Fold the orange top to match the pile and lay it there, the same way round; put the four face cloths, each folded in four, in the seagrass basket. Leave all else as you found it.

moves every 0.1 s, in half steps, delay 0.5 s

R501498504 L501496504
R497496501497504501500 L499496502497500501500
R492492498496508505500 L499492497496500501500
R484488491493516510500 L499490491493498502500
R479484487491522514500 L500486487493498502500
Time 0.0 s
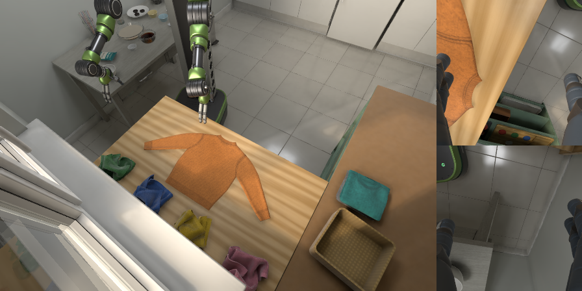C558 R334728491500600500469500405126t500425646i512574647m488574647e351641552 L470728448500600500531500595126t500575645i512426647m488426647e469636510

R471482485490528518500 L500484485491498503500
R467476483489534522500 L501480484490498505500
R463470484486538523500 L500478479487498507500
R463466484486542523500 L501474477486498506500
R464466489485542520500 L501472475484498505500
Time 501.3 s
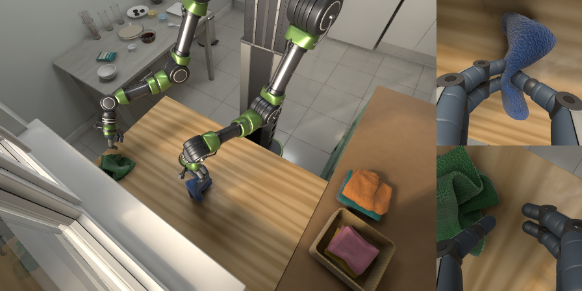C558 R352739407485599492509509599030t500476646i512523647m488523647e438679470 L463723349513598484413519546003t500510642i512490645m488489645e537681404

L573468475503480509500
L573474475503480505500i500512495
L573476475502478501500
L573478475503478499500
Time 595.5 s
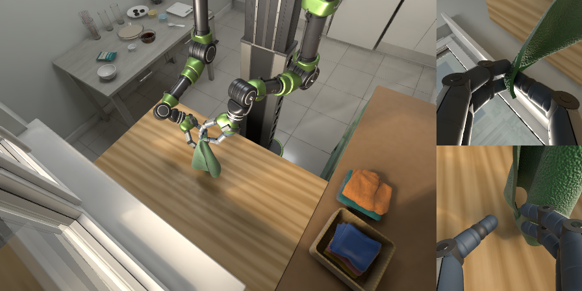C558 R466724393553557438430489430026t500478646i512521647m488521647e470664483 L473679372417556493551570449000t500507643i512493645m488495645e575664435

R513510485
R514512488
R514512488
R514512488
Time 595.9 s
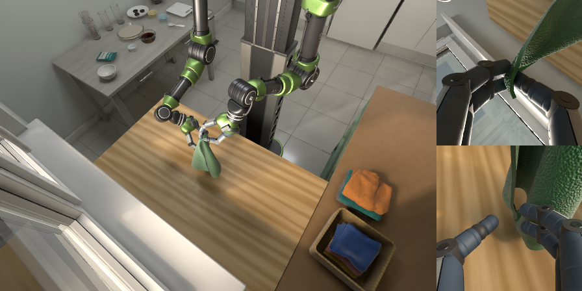C558 R467726391554557438430489430024t500479646i512520647m488520646e470664482 L473679372417556493551570449000t500507643i512493645m488495645e575664435

R516512488
R516510488
R516510490
R516510490
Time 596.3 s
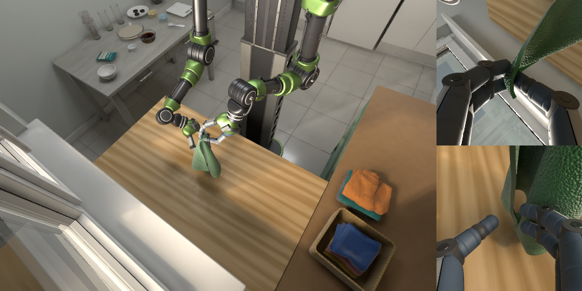C558 R469728389554557438430489430024t500479646i512520647m488520646e469663480 L473679372417556493551570449000t500507643i512493645m488495645e575664435

R515508492
R512506495
R509506497t500503500i500497500m500497500
R507504498t500506498i500496499m500496499
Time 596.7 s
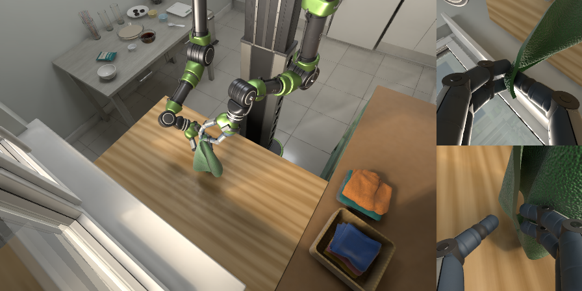C558 R471730386554557438430489430024t500479646i512520647m488520646e469663478 L473679372417556493551570449000t500507643i512493645m488495645e575664435

Rt500503500i500497500m500497500
Rt500506498i500496499m500496499
R502498501t500499500i500501500m500501500
Rt500505498i500496499m500496499
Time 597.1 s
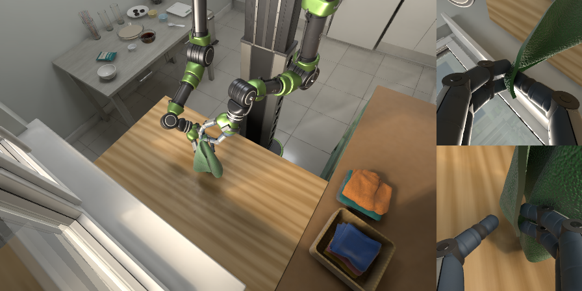C558 R473731385553557438430489430024t500479646i512520647m488520646e468663477 L473679372417556493551570449000t500507643i512493645m488495645e575664435

R500498500t500500501i500498501m500498501
Rt500505499i500496499m500496499
R500500500t500512495i500490496m500490496
Rt500501500i500498500m500498500
Rt500504498i500495499m500495499
Rt500492504i500505503m500505503
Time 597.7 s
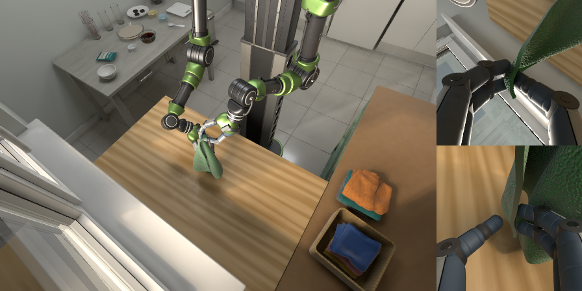C558 R474732384553557438430489430015t500484644i512516646m488516646e468663477 L473679372417555493551570449000t500507643i512493645m488495645e575664435

Rt500498502i500501501m500501501
R500498500t500506498i500495498m500495498
Rt500517492i500487494m500487494
Ri500487495
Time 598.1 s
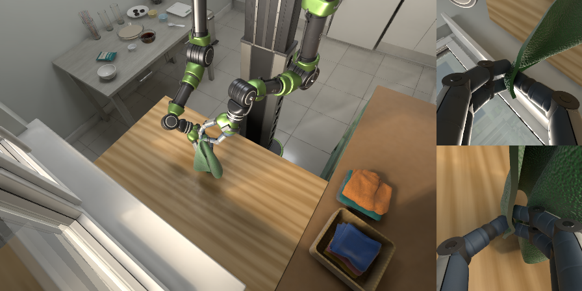C558 R474732384553557438430489430000t500492642i512510644m488509644e468663476 L473679372417555493551570449000t500507643i512493645m488495645e575664435

Rt500495503i500504502m500504502
Rt500502500i500498500m500498500
Rt500510495i500491496m500492497
Rt500518491i500486494m500486494
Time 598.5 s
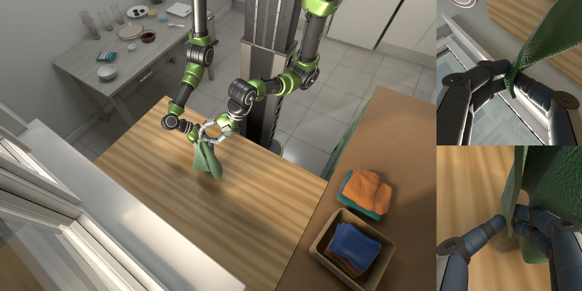C558 R474732384553557438430489430004t500489644i512511646m488511646e468663476 L473679372417555493551570449000t500507643i512493645m488495645e575664435

Ri500486494
hold
hold
hold
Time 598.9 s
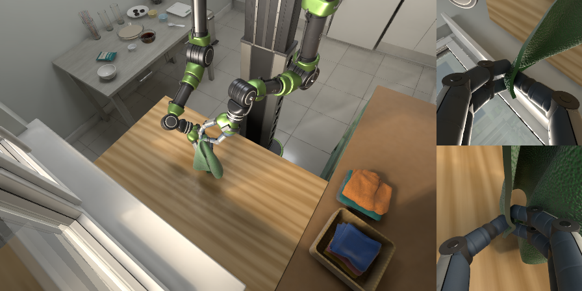C558 R474732384553557438430489430000t500492644i512509645m488509645e468663476 L473679372417555493551570449000t500507643i512493645m488495645e575664435

hold
hold
hold
hold
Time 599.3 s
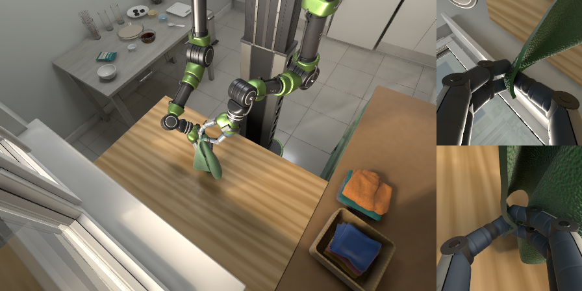C558 R474732384553557438430489430000t500494643i512508645m488507645e468663476 L473679372417555493551570449000t500507643i512493645m488495645e575664435

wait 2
R497496503500502500500 L502498501502496501500
R494494505500504500500 L504496501506492502500
R491490508500506500500 L504494501508488502500
R489488509500508500500m500487494 L504494501510486503500
R486488510500510500500 L506494502511484504500
R486488510500510500500 L506494502513482506500
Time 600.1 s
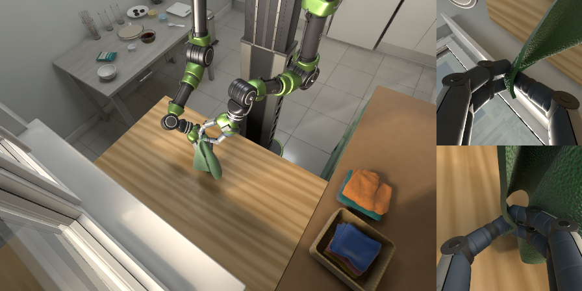C558 R474732384553557438430489430000t500494643i512508645m488507645e468663476 L473679372417555493551570449000t500507643i512493645m488495645e575664435

R484486510500512500500 L505494504513480506500
R486484512500512500500 L505494504515480507500
R483482514500514500500 L505492504515478505500
R481480513500514500500 L506492502517476505500
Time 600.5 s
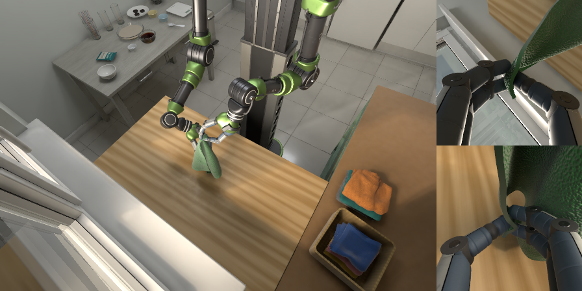C558 R472731385551557436427490432000t500494643i512508645m488507645e469663478 L474678372417555490553572456000t500507643i512493645m488495645e576664435

R481480513500514500500 L506492502517474507500
R481480513499514502500 L506492502518474508500
R481480513499516502500 L506492502518472508500
R481478513499516502500 L506490502520472509500
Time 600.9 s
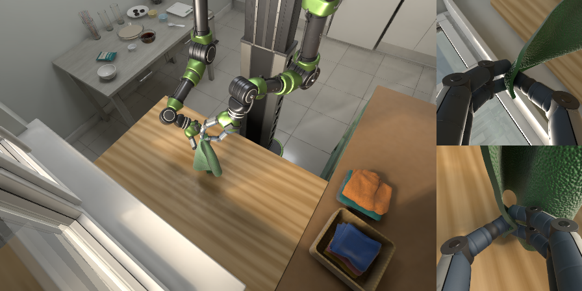C558 R469728386547558433423490437000t500494643i512508645m488507645e470664482 L474678372416553485555577468000t500507643i512494645m488495645e576664435

R479476512500518500500 L506490502520470509500
R479474514500518500500 L506490502522470509500
R479474514500518500500 L506492502524470510500
R481474515500516500500 L506490500526470510500
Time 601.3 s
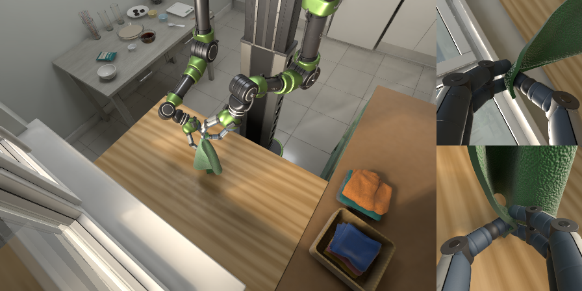C558 R466725388541558429418489444000t500494643i512508645m488507645e473664486 L475676372417552478555582485000t500507643i512494645m488495645e576664436

R479472512500514500500 L506490500527472513500
R479472512500512500500 L506490502529472515500
R479472512500512500500 L506492502531472516500
R479474512500514500500 L506492502531472516500
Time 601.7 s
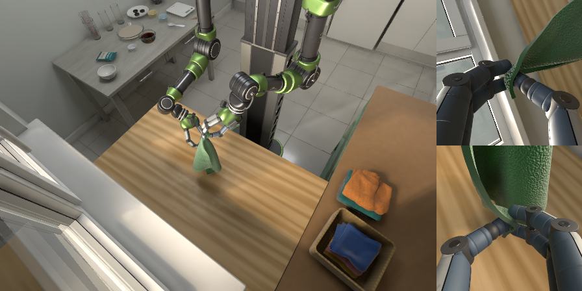C558 R462721390533558426413489452000t500494643i512508645m488507645e476664491 L476675372419551470552585504000t500507643i512494645m488494645e576664435

R481474513500514500500 L504492501531472516500
R482472511499514502500 L504492501531472516500
R482470511499512502500 L504492501531472516500
R480470510499512502500 L504490501531472516500
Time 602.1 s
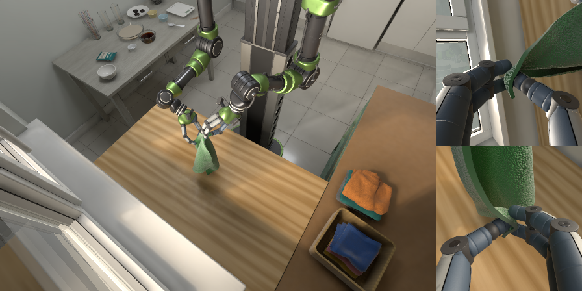C558 R458717392527558423409489459000t500494643i512508645m488507645e478664494 L477674371421550465543586526000t500507643i512494645m488494645e576664435

R482470511500512500500 L504490501530472518500
R482468511500514500500 L506490502530472518500
R482466511500514500500 L506492502530474518500
R482464511500514500500 L506490502531474516500
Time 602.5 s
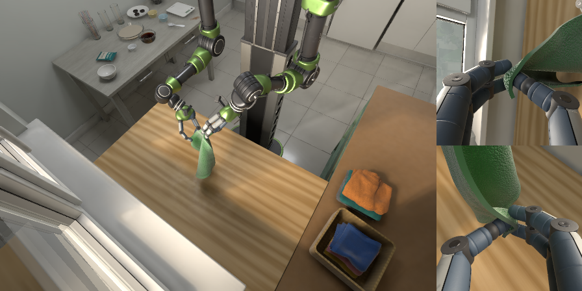C558 R455713394521558422406489467000t500494643i512508645m488507645e481664497 L477673371423550461530583547000t500507643i512494645m488494645e576664436

R482462511500512500500 L506490502531474516500
R482460511500512500500 L506488502529474515500
R482458511500512500500 L506488500529474515500
R482456511499512502500 L506488500527474515500
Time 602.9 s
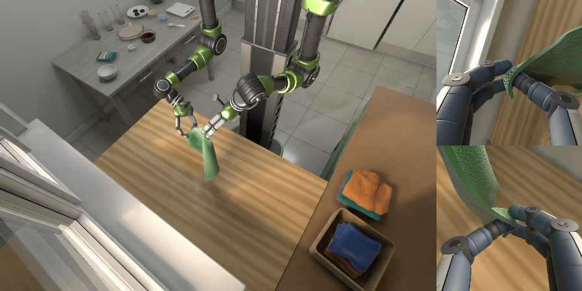C558 R451708395515558420404489474000t500494643i512508645m488507645e483664499 L478671371425550457513575565000t500507643i512494645m488494645e576663437

R484452512499514502500 L506488500527476515500
R484448512500518500500 L506486502527478513500
R484442510500520500500 L506484500527478513500
R484436510500520500500 L506484500526480512500
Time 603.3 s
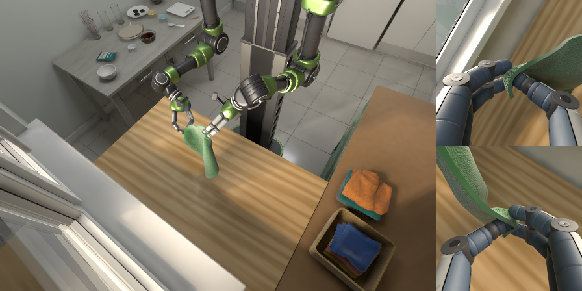C558 R448701397509559420403489481000t500494643i512508645m488507645e485663500 L479670371427551455496563578000t500507643i512495645m488494645e577663438

R485430508499520502500 L506484500524480512500
R485428508500520500500 L506484500524482512500
R485426508500518500500 L508482500522482509500
R487426508500516500500 L508482500522484509500
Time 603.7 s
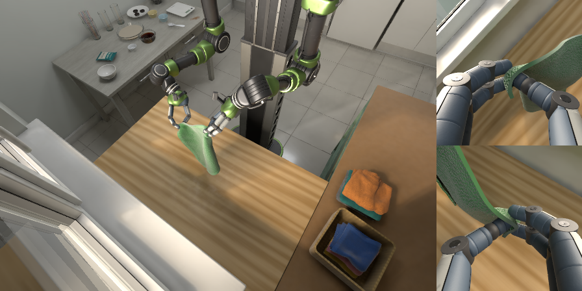C558 R444694399502559419401488489000t500495643i512508645m488507645e487663502 L480668371429553453480549585000t500507643i512495645m488494645e577663439

R487428508499516502500 L506482500520484509500
R489430507499516502500 L506484500518486508500
R489436507499514502500 L506486500517486507500
R490440505498512499500 L506486500515488507500m500513494
